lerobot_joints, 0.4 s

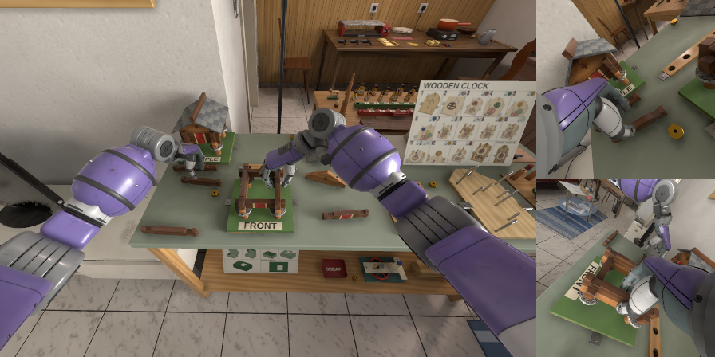R joints 72 19 -44 72 75 -80 -53, 535 -27 101, -4 2 -100, 6 100 2, 25, tips 15 27 125, 23 67 125, 7 67 125, -10 40 65. L joints 61 34 -35 78 37 -62 16, 621 241 66, 0 0 -100, -99 12 0, 28, tips 15 -25 124, 24 -68 125, 7 -68 125, -10 -40 66. Torso joints 466. Base. Head 0 48. Camera 148 0 552, 67 0 -74, 0 -100 0
{"right_j1.pos": 71.6, "right_j2.pos": 18.6, "right_j3.pos": -43.6, "right_j4.pos": 72.0, "right_j5.pos": 75.5, "right_j6.pos": -80.0, "right_j7.pos": -52.9, "right_grip.pos": 26, "right_thumb_x.pos": 14.9, "right_thumb_y.pos": 27.1, "right_thumb_z.pos": 124.6, "right_index_x.pos": 23.2, "right_index_y.pos": 66.6, "right_index_z.pos": 125.3, "right_middle_x.pos": 6.7, "right_middle_y.pos": 66.6, "right_middle_z.pos": 125.3, "right_ring_x.pos": -9.9, "right_ring_y.pos": 40.2, "right_ring_z.pos": 65.0, "left_j1.pos": 61.4, "left_j2.pos": 33.5, "left_j3.pos": -35.1, "left_j4.pos": 78.0, "left_j5.pos": 36.5, "left_j6.pos": -62.3, "left_j7.pos": 15.9, "left_grip.pos": 29, "left_thumb_x.pos": 15.2, "left_thumb_y.pos": -25.2, "left_thumb_z.pos": 124.3, "left_index_x.pos": 23.8, "left_index_y.pos": -67.8, "left_index_z.pos": 124.9, "left_middle_x.pos": 6.7, "left_middle_y.pos": -68.1, "left_middle_z.pos": 124.7, "left_ring_x.pos": -9.9, "left_ring_y.pos": -40.2, "left_ring_z.pos": 65.6, "t1.pos": 466.2, "forward.pos": 0.0, "left.pos": 0.0, "turn_left.pos": 0.0, "pan.pos": 0.0, "tilt.pos": 48.0}

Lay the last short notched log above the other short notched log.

{"right_j1.pos": 71.6, "right_j2.pos": 18.6, "right_j3.pos": -43.6, "right_j4.pos": 72.0, "right_j5.pos": 75.5, "right_j6.pos": -80.0, "right_j7.pos": -52.9, "right_grip.pos": 26, "right_thumb_x.pos": 15.1, "right_thumb_y.pos": 27.2, "right_thumb_z.pos": 124.6, "right_index_x.pos": 23.1, "right_index_y.pos": 66.6, "right_index_z.pos": 125.2, "right_middle_x.pos": 6.7, "right_middle_y.pos": 67.0, "right_middle_z.pos": 125.2, "right_ring_x.pos": -9.9, "right_ring_y.pos": 40.2, "right_ring_z.pos": 65.3, "left_j1.pos": 59.7, "left_j2.pos": 31.8, "left_j3.pos": -35.7, "left_j4.pos": 73.3, "left_j5.pos": 35.4, "left_j6.pos": -57.3, "left_j7.pos": 14.5, "left_grip.pos": 29, "left_thumb_x.pos": 14.5, "left_thumb_y.pos": -25.0, "left_thumb_z.pos": 124.3, "left_index_x.pos": 23.8, "left_index_y.pos": -67.9, "left_index_z.pos": 124.9, "left_middle_x.pos": 6.7, "left_middle_y.pos": -68.2, "left_middle_z.pos": 124.7, "left_ring_x.pos": -9.9, "left_ring_y.pos": -40.2, "left_ring_z.pos": 65.7, "t1.pos": 466.2, "forward.pos": 0.0, "left.pos": 0.0, "turn_left.pos": 0.0, "pan.pos": -0.1, "tilt.pos": 47.9}
